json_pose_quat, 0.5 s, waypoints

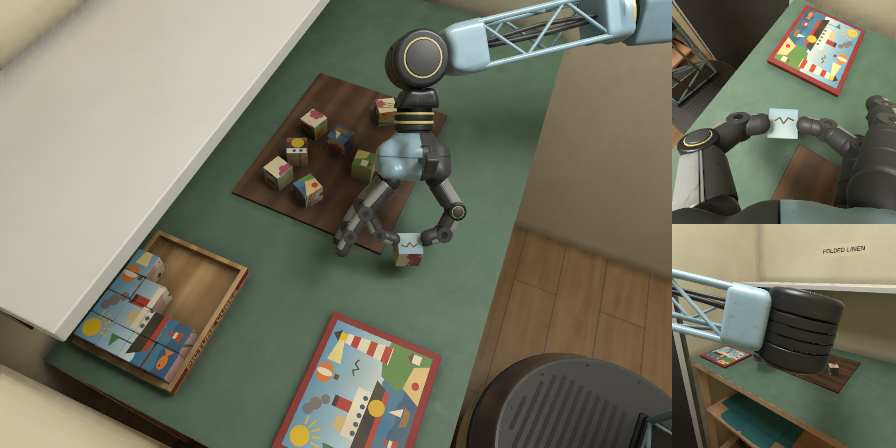R 592 75 87, -40 57 -71, 80 60 3, 32, tips 0 -29 158, 30 110 168, 0 26 160, -30 110 168. Camera 482 459 738, 29 -45 -84, -83 -56 1
{"arm": {"position": [0.592, 0.075, 0.087], "rotation": [0.333, -0.410, -0.830, -0.181], "gripper": 0.032, "thumb": [0.000, -0.029, 0.158], "index": [0.030, 0.110, 0.168], "middle": [0.000, 0.026, 0.160], "ring": [-0.030, 0.110, 0.168]}}

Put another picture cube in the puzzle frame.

{"arm": {"position": [0.691, 0.150, 0.101], "rotation": [0.261, -0.653, -0.653, -0.280], "gripper": 0.017, "thumb": [0.000, -0.028, 0.157], "index": [0.030, 0.110, 0.167], "middle": [0.000, 0.023, 0.159]}}
